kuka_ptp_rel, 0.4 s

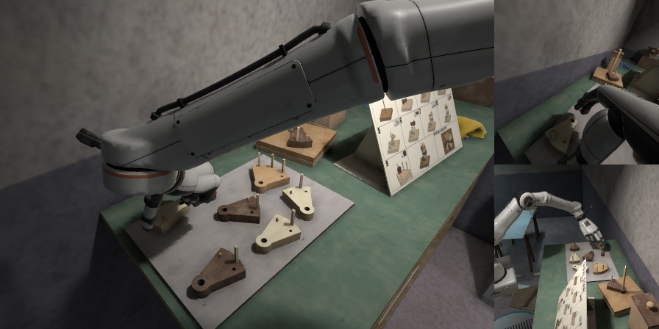R joints -19 50 68 -70 78 117, 814 81 925, 37 -2 -93, -2 -100 2, 115, tips 21 -2 177, 34 134 178, 9 134 178, -14 57 94, -30 55 85. Torso joints 530. Base. Camera 447 425 1349, 38 -73 -56, -89 -46 -1

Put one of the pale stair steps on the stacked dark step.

PTP_REL {A1 0.51, A2 2.38, A3 -1.80, A4 -0.37, A5 -0.44, A6 1.14}
GRIP(114.4)
